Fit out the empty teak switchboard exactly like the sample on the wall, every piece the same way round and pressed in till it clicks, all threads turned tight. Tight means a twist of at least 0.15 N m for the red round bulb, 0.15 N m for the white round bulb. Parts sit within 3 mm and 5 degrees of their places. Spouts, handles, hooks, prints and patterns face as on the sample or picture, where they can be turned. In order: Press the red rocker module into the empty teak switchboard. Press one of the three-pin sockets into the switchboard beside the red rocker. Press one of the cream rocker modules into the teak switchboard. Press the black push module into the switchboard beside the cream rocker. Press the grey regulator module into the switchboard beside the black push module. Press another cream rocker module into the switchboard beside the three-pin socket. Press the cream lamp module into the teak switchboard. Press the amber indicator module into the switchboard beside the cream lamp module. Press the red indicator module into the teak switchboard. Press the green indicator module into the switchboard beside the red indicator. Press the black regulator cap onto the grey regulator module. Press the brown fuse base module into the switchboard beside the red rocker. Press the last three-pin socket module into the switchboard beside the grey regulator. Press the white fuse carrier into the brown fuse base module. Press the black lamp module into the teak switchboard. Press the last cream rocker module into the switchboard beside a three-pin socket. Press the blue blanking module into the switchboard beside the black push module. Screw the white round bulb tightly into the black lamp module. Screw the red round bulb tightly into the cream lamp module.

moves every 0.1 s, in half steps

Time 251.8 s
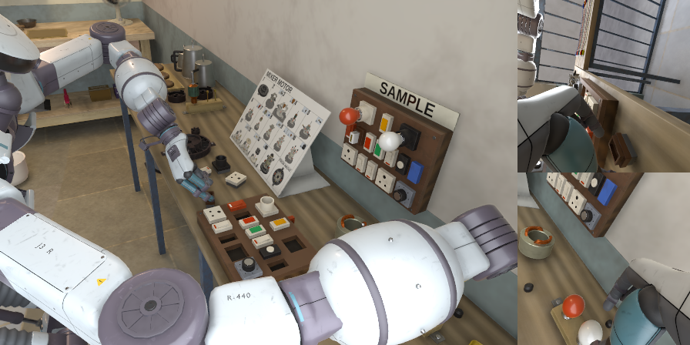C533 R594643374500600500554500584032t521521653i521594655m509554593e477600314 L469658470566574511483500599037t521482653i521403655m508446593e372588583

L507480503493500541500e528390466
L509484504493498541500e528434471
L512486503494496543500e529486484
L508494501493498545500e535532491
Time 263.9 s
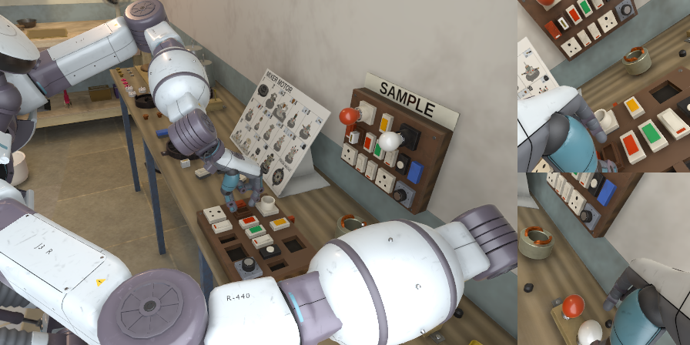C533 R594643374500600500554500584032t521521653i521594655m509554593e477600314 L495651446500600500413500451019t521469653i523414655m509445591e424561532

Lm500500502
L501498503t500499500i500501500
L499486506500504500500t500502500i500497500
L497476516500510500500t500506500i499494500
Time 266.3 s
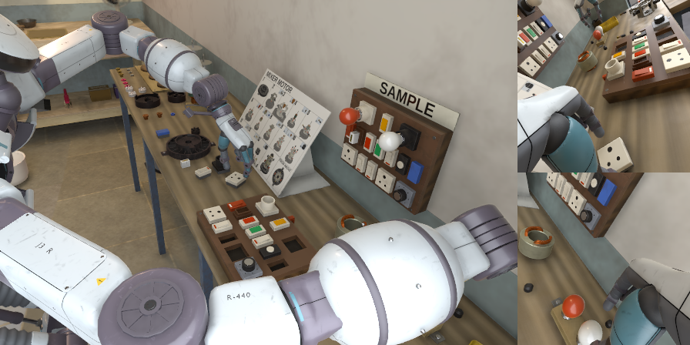C533 R594643374500600500554500584032t521521653i521594655m509554593e477599314 L488658498500600500417500556035t521480653i521404655m509445592e378578578

L500528500
L500526500t500496500i500503500
L499522502t500493500i500506500
L499516502e503502499
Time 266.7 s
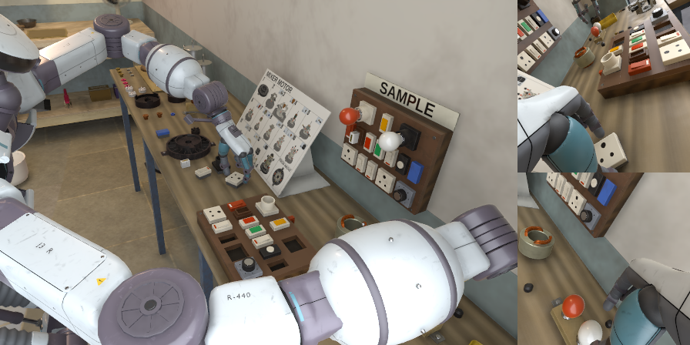C533 R595643374500600500554500584032t521521653i521594655m509554593e477599314 L488663498500600500417500556030t521477653i521406655m509445592e379581579

L500508500t500495500i501507500
Lt500501500i500502500
Lt501496499i501507499
Lt501490498i501511498m500501496
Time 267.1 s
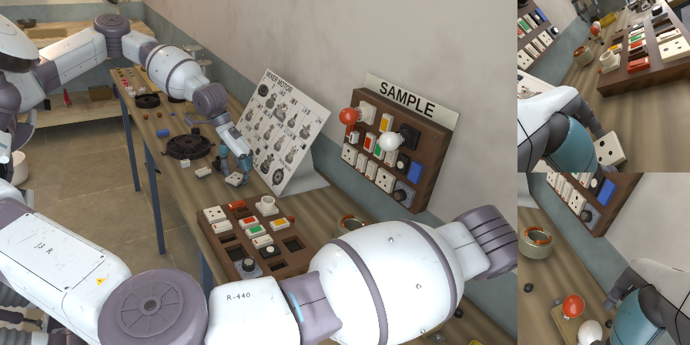C533 R594643374500600500554500584032t521521653i521594655m509554593e477599314 L488664498500600500417500556027t521475653i522410655m509445592e379581578

L500498500t501485497i502515497
L500490500
L500476500t501485497i502515497m500500496
L501448492500496500500m500500496
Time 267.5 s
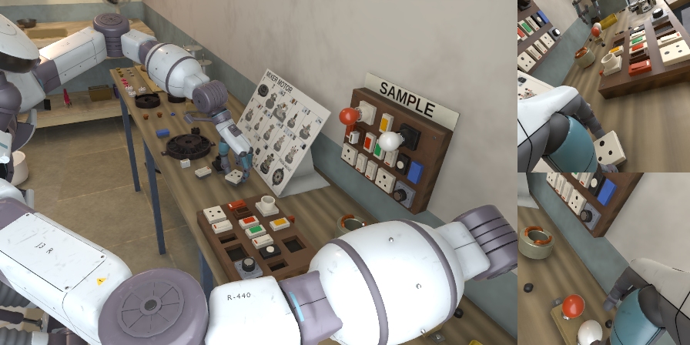C533 R595643374500600500554500584032t521521653i521594655m509554593e477599314 L488662498500600500417500556024t521473653i522411655m509446588e378580579

L502422477500492500500m500500496e498452490
L503412444500482500500m500500496e516432474
L505424415500470500500e538430460
L506454389500462500500m500500496e562460453
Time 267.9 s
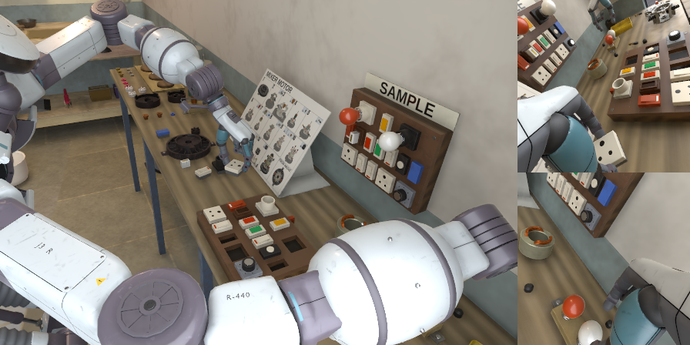C533 R594643374500600500554500584032t521521653i521594655m509554593e478600314 L488646485500600500409500542024t521473653i522411655m509446582e381569574

L510478375500456500500e582474443
L509496366500454500500e603476421
L512500361500452500500m500499498e612466401
L510500355501450498500e616464383
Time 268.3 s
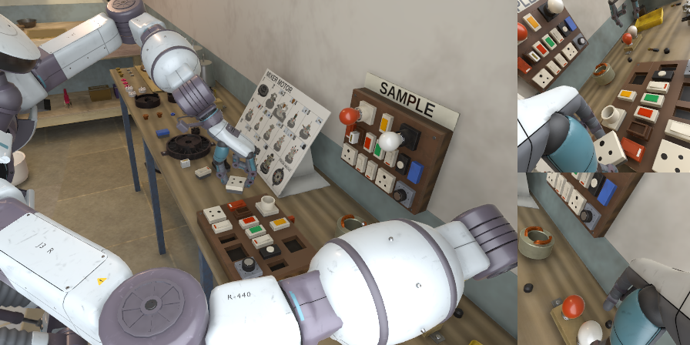C533 R595643374500600500554500584032t521521653i521594655m509554593e478599314 L490644458499600500401499511024t521473653i522411655m509445579e401563559

L510498355501448498500e615466365
L510500355501448498500e610472352
L511500356500450500500e601478341
L508502364500452500500e586482341
